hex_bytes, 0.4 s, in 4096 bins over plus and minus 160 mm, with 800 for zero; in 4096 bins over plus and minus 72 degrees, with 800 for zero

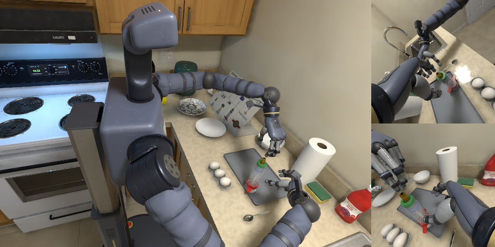R 429 644 514, -37 61 70, 86 -4 50, 68, tips 15 5 124, 24 88 125, 6 88 125, -10 41 65, -22 39 59. L 382 561 597, -6 100 -3, -26 2 96, 53, tips 15 -13 125, 24 -81 126, 6 -81 126, -10 -40 66, -21 -39 59. Base. Camera 1719, 5 61 79, 100 -9 0

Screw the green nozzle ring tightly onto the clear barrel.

83D9F148788061D6B04B18008008008008008008008008008008008008008008006B4CA07288C58FD523718800800800800800800800800800800800800800800800800800800
